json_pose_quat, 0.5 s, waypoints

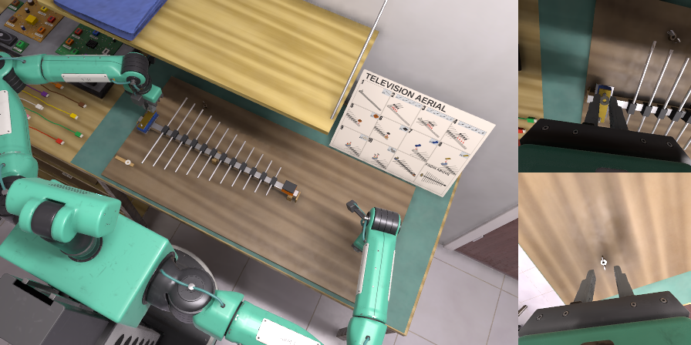R 455 -593 76, -1 0 -100, 98 -22 -1, 34. L 545 212 108, 1 0 -100, 1 -100 0, 17. Base. Camera 8 -413 1343, 37 15 -92, 45 -89 4
{"right": {"position": [0.455, -0.593, 0.076], "rotation": [0.004, -0.780, -0.625, 0.004], "gripper": 0.034}, "left": {"position": [0.545, 0.212, 0.108], "rotation": [0.001, -1.000, -0.007, -0.006], "gripper": 0.017}, "base": [0.000, 0.000, 0.000]}

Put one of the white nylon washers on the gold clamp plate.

{"right": {"position": [0.455, -0.593, 0.077]}, "left": {"position": [0.547, 0.213, 0.101], "rotation": [0.001, -1.000, -0.006, -0.007], "gripper": 0.013}, "base": [0.000, 0.000, -0.001]}
